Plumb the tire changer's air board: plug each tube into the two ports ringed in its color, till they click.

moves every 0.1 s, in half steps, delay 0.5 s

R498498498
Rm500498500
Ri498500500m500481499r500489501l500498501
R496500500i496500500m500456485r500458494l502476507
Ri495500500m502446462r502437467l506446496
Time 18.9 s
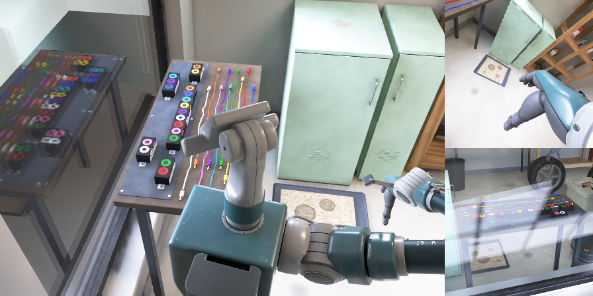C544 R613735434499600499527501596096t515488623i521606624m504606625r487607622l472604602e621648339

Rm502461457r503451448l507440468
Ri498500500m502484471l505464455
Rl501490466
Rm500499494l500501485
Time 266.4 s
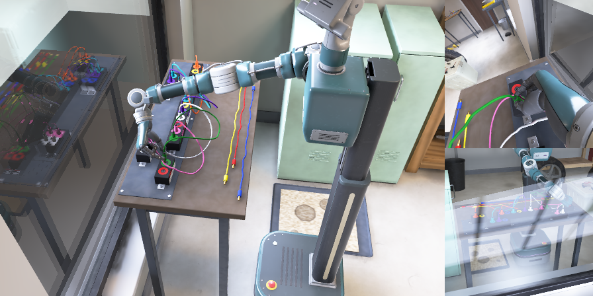C544 R445763512574561471446527420000t508537624i518557626m506545563r490544555l478542551e501711556

hold
hold
hold
hold
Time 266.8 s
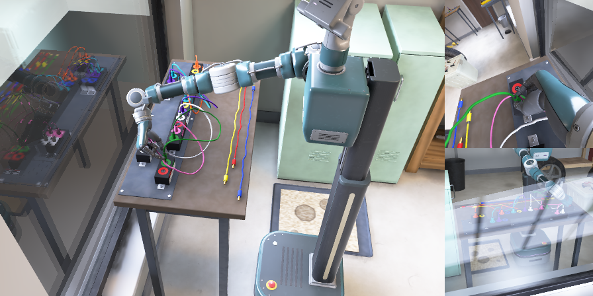C544 R445763513574561472447528420001t510535624i516558626m506545563r490544555l478542551e500710555

hold
hold
hold
hold
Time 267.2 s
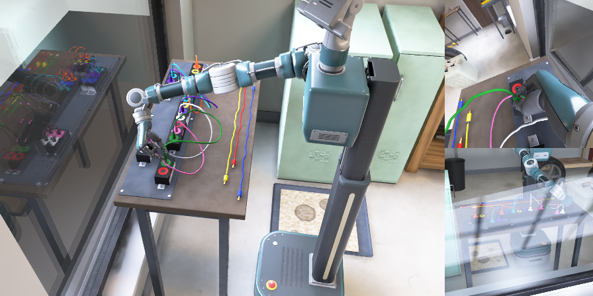C544 R445763512574561472447528420002t511535625i516558626m506545563r490544555l478542551e500710555

hold
hold
hold
hold
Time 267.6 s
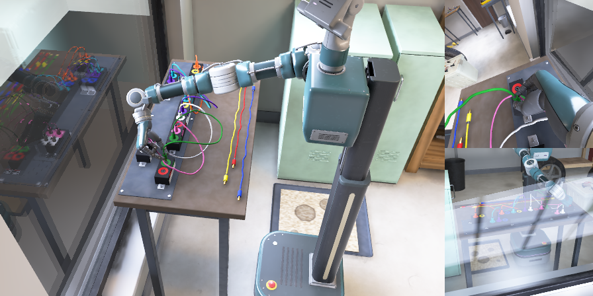C544 R445763512574561472447528420002t511535625i516558626m506545563r490544555l478542551e500710555

hold
hold
hold
hold
R506498497496500500500
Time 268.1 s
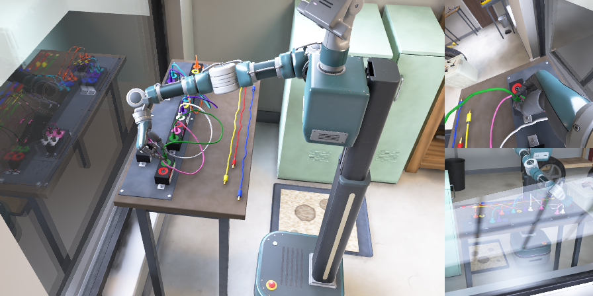C544 R445763513574561472447528420002t511535625i516558626m506545563r490544555l478542551e500710555

R508500499484500500500
R510500499478500500500e495486444
R512500497484500500500e497490464
Rt505518495i503484495e503500492
R510502499498500498500t505520493i503482493
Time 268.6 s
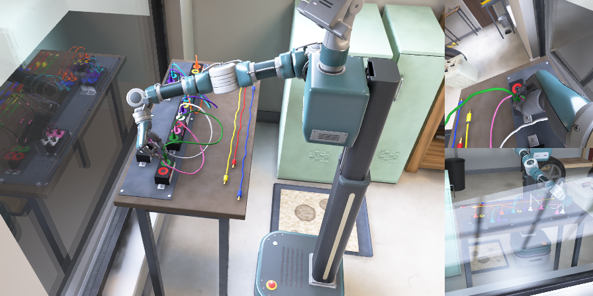C544 R445763513574561472447528420002t511535625i516558626m506545563r490544555l478542551e500710555

Rt506523492i504479491e503502492
R510500499498500498500t506525491i504476490
Rt506528489i505474488
Rt507529488i505473487
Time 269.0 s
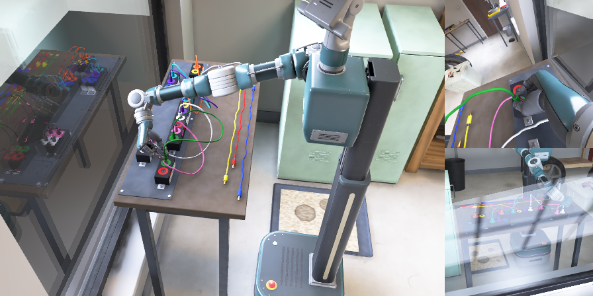C544 R446763512574558465446518418002t511535625i516558626m506545563r490544555l478542551e499708548

hold
hold
hold
hold
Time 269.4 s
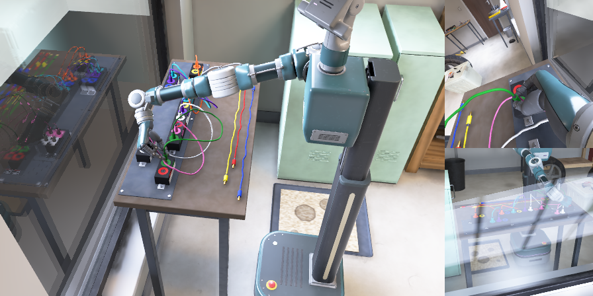C544 R446763513573558464446518418001t511535625i516557626m506545563r490544555l478542551e499707546

R508498497e509514535
R510494497e514524561
Re513520551
R510498499500500498500
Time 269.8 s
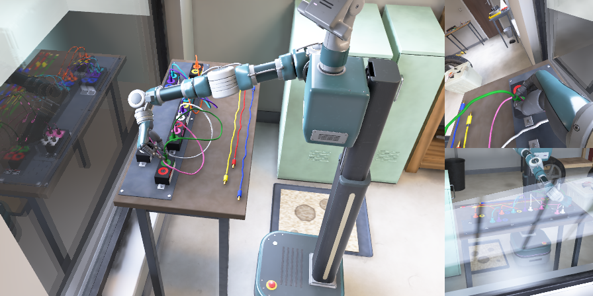C544 R446763513573558464446517418000t510536624i516557626m506545563r490544555l478542551e499708546

R510502495t507525490i504476489
Rt506517495i502483494
Rt507520494i503481493
Rt507522492i504479491
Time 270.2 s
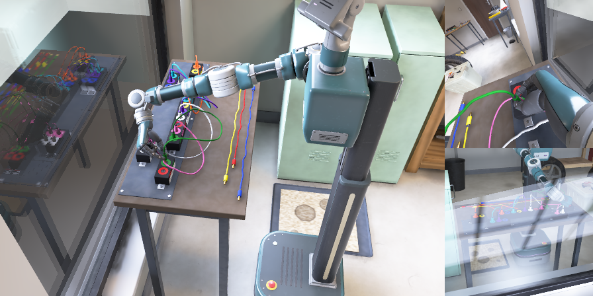C544 R446763512573558465446518418000t510536624i516557626m506545563r490544555l478542551e500710552

Rt506526490i504476489
Rt507528489i504473488
Rt507529488i504472487
R506500499496500500500e498494476
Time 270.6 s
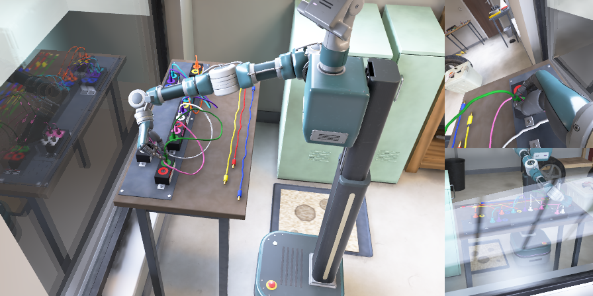C544 R446763512574558465446518418001t510536624i516558626m506545563r490544555l478542551e500711554

R506502501492500503500e494488458
R508504499e495490464
Re501498488
R510502499
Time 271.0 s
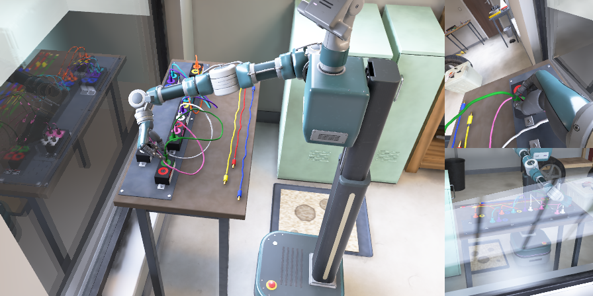C544 R446763512574558465446518418000t510536625i517557626m506545563r490544555l478542551e500711554

R510502499498500496500
hold
hold
hold
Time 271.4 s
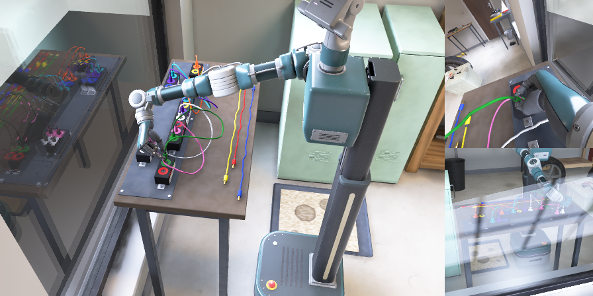C544 R446764513572558463446514417000t507537624i518556626m506545563r490544555l478542551e499709549

hold
R512500499
hold
hold
